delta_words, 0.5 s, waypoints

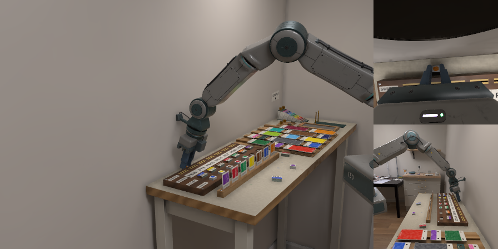R -16 491 1332, -28 94 19, 57 0 82, 20. Base. Camera 491, -1 25 97, 100 2 0

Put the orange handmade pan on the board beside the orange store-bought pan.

R right 29 up 38 away 11 close 5 B500500500
